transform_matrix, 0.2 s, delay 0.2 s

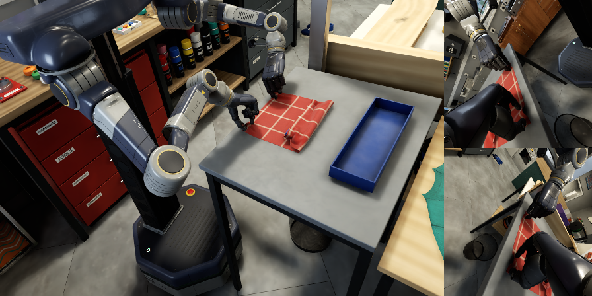R 338 122 14, 30 -7 -95, 24 97 1, 12, tips 14 28 123, 15 65 125, 7 44 69, -10 40 62, -21 40 56. L 366 314 14, 32 -2 -95, 3 100 0, 9, tips 14 -30 123, 15 -65 124, 7 -44 67, -9 -40 60, -21 -40 54. Base. Camera 735 -605 691, -43 60 -68, 87 47 -13
right matrix: -0.921 0.245 0.303 0.338 0.234 0.970 -0.071 0.122 -0.311 0.006 -0.950 0.014; gripper: 0.012; thumb: 0.014 0.028 0.123; index: 0.015 0.065 0.125; middle: 0.007 0.044 0.069; ring: -0.010 0.040 0.062; little: -0.021 0.040 0.056
left matrix: -0.946 0.034 0.321 0.366 0.031 0.999 -0.016 0.314 -0.321 -0.005 -0.947 0.014; gripper: 0.009; thumb: 0.014 -0.030 0.123; index: 0.015 -0.065 0.124; middle: 0.007 -0.044 0.067; ring: -0.009 -0.040 0.060; little: -0.021 -0.040 0.054
base: 0.000 0.000 0.000

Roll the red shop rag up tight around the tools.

right matrix: -0.922 0.246 0.300 0.340 0.233 0.969 -0.078 0.124 -0.310 -0.002 -0.951 0.011; gripper: 0.000; thumb: 0.016 0.039 0.121; index: 0.017 0.055 0.122; middle: 0.007 0.043 0.069; ring: -0.010 0.041 0.062
left matrix: -0.948 0.034 0.316 0.366 0.033 0.999 -0.011 0.314 -0.316 0.000 -0.949 0.010; gripper: 0.000; thumb: 0.016 -0.041 0.120; index: 0.017 -0.053 0.121; middle: 0.007 -0.044 0.068; ring: -0.010 -0.042 0.060; little: -0.021 -0.041 0.055
